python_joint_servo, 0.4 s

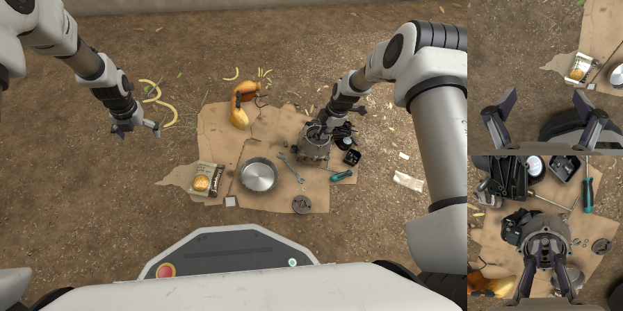R joints 97 14 68 -3 -28 76, 610 -378 153, 0 0 -100, -100 -4 0, 13. L joints 119 0 96 0 -22 0, 563 248 271, 0 0 -100, 0 -100 0, 96. Torso joints 105. Camera 120 -6 900, 49 -4 -87, -8 -100 0
right.servo_j([1.699, 0.253, 1.194, -0.060, -0.496, 1.328])
right.gripper.move(0.013)
left.servo_j([2.069, -0.001, 1.682, -0.002, -0.383, 0.002])
left.gripper.move(0.096)
torso.move(0.105)

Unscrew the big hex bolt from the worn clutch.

right.servo_j([1.700, 0.253, 1.199, -0.074, -0.494, 1.159])
right.gripper.move(0.028)
